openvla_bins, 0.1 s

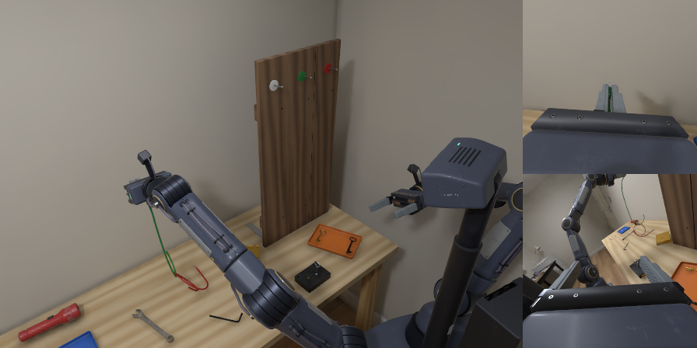R 380 113 1209, -89 34 -31, -35 -6 94, 110. L -338 26 1064, -62 -9 78, 76 -34 56, 5. Base. Camera 1760, -4 -84 -54

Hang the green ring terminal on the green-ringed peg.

128 128 128 128 128 128 255 133 127 129 128 128 128 0 129 133 128
